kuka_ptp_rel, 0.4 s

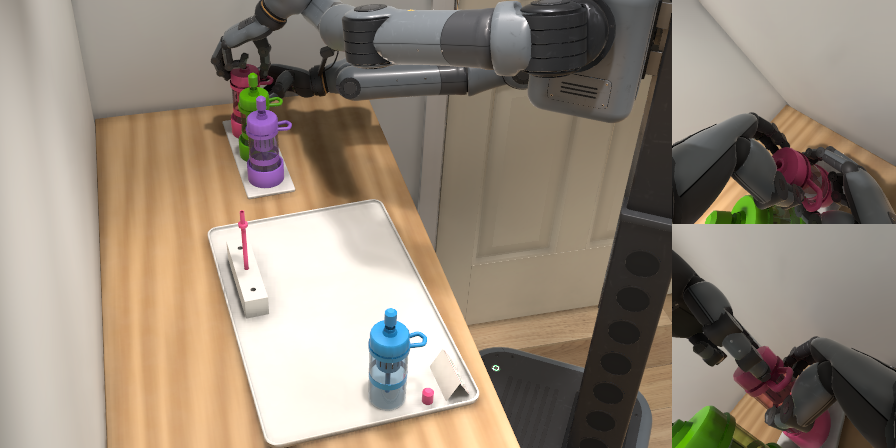R joints 19 -4 -12 66 17 -6 65, 719 -33 89, 51 82 -25, 85 -53 0, 50, tips 17 12 124, 26 78 125, 6 78 124, -14 43 57. L joints 78 14 -87 56 48 -67 89, 723 -30 150, 0 1 -100, -95 -31 0, 54, tips 17 -9 124, 26 -78 125, 6 -81 125, -13 -40 67. Torso joints 772. Camera -85 1511 1183, 28 -72 -64, -93 -37 0

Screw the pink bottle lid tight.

R: PTP_REL {A1 0.09, A2 0.34, A3 -0.22, A4 -0.21, A5 0.40, A6 0.22, A7 0.12}
R: GRIP(34.9)
L: PTP_REL {A1 -1.09, A2 9.72, A3 0.05, A4 8.02, A5 9.50, A6 21.53, A7 -36.07}
L: GRIP(35.7)
L: SET_thumb({thumb_x 0.2, thumb_y -15.8, thumb_z -2.0})
L: SET_index({index_x -0.6, index_y 5.6, index_z -0.9})
L: SET_middle({middle_x 0.0, middle_y 8.8, middle_z -2.0})
L: SET_ring({ring_x 0.0, ring_y -0.3, ring_z -3.3})
